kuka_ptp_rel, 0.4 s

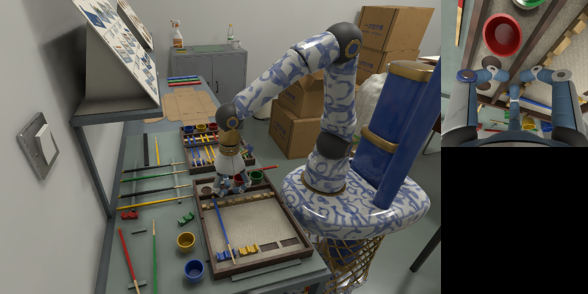R joints -26 12 -24 116 9 53 -93, 437 36 43, -1 3 -100, 1 100 3, 20, tips 0 -18 132, 16 9 132, -16 9 132. Torso joints 418. Base. Camera 606 573 569, -21 -81 -54, -97 26 0

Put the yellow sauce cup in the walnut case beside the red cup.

PTP_REL {A1 -0.40, A2 0.24, A3 0.16, A4 -1.42, A5 -0.06, A6 1.11, A7 1.25}
GRIP(26.9)
SET_thumb({thumb_x 0.0, thumb_y -6.2, thumb_z 0.0})
SET_index({index_x 5.4, index_y 2.8, index_z -0.1})
SET_middle({middle_x -5.4, middle_y 2.8, middle_z -0.1})
